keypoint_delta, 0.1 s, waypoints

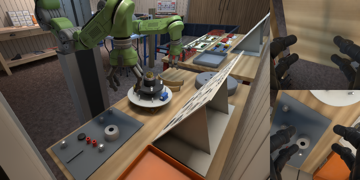R -45 277 477, 0 100 1, 99 0 -16, 61, tips 19 -38 146, 18 38 147, -18 38 147, -18 -39 146. L 257 359 884, 22 94 26, -61 34 -72, 60, tips 19 38 146, 18 -38 146, -18 -38 146, -18 38 147. Base. Camera 450, -3 53 85, 100 5 0

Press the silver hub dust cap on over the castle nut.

R452587435507500510492500487t500500500i500500500m500500500r500499500 L499500500504498504498501497t500499500i500499500m500500500r500500500 B500500500
